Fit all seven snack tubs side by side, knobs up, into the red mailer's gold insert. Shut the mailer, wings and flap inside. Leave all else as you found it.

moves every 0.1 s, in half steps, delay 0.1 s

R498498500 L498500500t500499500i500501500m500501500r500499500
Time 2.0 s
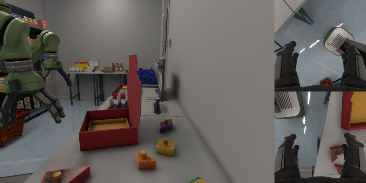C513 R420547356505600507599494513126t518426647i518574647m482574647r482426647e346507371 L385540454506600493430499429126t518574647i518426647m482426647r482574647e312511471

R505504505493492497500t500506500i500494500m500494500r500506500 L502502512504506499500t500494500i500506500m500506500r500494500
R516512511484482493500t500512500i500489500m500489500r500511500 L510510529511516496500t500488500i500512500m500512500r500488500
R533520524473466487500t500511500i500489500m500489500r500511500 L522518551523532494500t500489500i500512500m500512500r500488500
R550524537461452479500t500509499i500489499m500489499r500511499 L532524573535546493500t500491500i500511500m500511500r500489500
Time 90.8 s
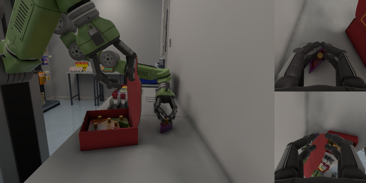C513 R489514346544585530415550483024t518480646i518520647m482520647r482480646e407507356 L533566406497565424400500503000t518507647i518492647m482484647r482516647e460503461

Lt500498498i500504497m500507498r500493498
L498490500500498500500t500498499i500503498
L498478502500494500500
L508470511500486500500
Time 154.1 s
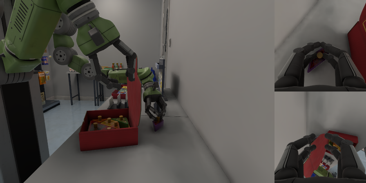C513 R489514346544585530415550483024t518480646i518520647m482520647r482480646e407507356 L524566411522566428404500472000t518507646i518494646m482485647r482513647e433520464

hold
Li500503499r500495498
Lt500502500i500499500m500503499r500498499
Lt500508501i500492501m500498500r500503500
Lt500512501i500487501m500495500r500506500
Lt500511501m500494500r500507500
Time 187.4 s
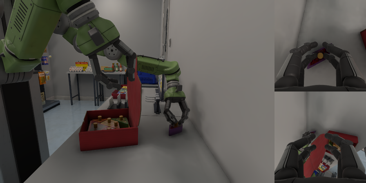C513 R489514346544585530415550483024t518480646i518520647m482520647r482480646e407507356 L542567399502582442400500496009t518511647i518486647m482486647r482516647e469492452

Lt500494500i500505500m500500499r500501500
Li500505500r500501500
Li500505500
Li500503500m500501500r500498500
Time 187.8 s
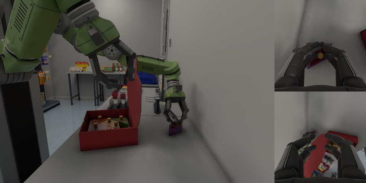C513 R489514346544585530415550483024t518480646i518520647m482520647r482480646e407507356 L542567399502582442400500497000t518505647i518491647m482486646r482516647e469492452

L497488505t500495497i500505497m500506498r500493497e493512504
L497472507500498500500r500493498
L504464520500490500500
L515464542500480500500
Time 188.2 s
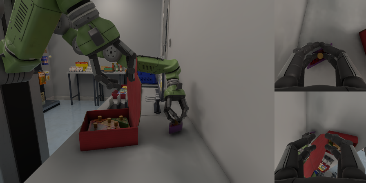C513 R490514346544585530415550483024t518480646i518520647m482520647r482480646e407507356 L543564400503582442400500495000t518504646i518492646m482487646r482514646e468494452

L519476553500472500500t500497499m500505499
L520486549500466500500
L521496543500464500500
L525500542500464500500
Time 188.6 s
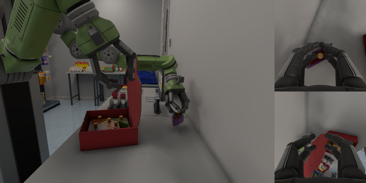C513 R489514346544585530415550483024t518480646i518520647m482520647r482480646e407507356 L547560410515582444403500474000t518504646i518492646m482486647r482514647e463498457

L528508537500466498500m500505498
L526522529500468498500
L518528521500474500500i500504498
L508526511500482500500r500495498
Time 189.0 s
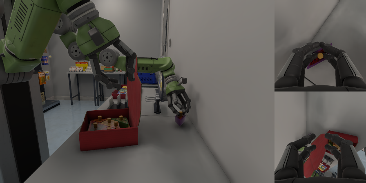C513 R489514346544585530415550483024t518480646i518520647m482520647r482480646e407507356 L554564417528582449412500452000t518504646i518492646m482487646r482514647e460501459

L501520504t500498498
L496508501502496498500
hold
L496498501500500500500i500504499
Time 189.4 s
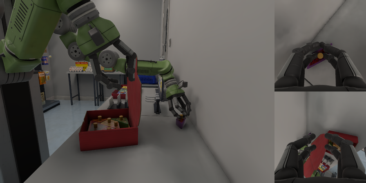C513 R490514346544585530415550483024t518480646i518520647m482520647r482480646e407507356 L555567418531582452416500446000t518504646i518492646m482487646r482514647e459503459

Lt500497499
hold
Lt500499500i500502499m500504499r500496499
Lt500506500i500496500m500500499r500500499
Lt500514501i500490501m500495500r500504500
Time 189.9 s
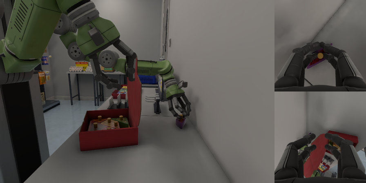C513 R489514346544585530415550483024t518480646i518520647m482520647r482480646e407507356 L555567418531582451415500447000t518505646i518492646m482487646r482514647e459503459

Lt500515501i500488501m500494500r500505500
Lt500511500m500494500r500505500
L498498500t500504500i500495500
Li500499500
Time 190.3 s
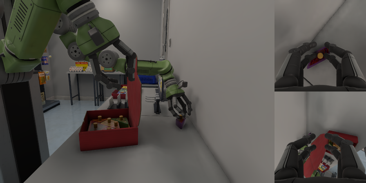C513 R489514346544585530415550483024t518480646i518520647m482520647r482480646e407507356 L554567418531582451415500447023t518520647i518481647m482481646r482519647e459503459

hold
L498490500
L498472500
L496462499493502497500m500501500
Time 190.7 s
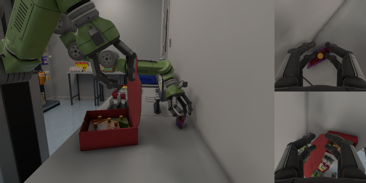C513 R489514346544585530415550483024t518480646i518520647m482520647r482480646e407507356 L555567418531582451415500447024t518520647i518480647m482479646r482520646e460503459

L495464497484508493500
L494472501477514488500
L495476507475516487500
L494490511479514488500
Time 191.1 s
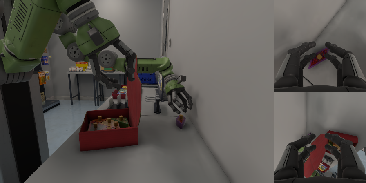C513 R489514346544585530415550483024t518480646i518520647m482520647r482480646e407507356 L554559417532575442413499451024t518520647i518480647m482480646r482520646e458503461

L496504509484512491500
L495510507491508496500
hold
hold
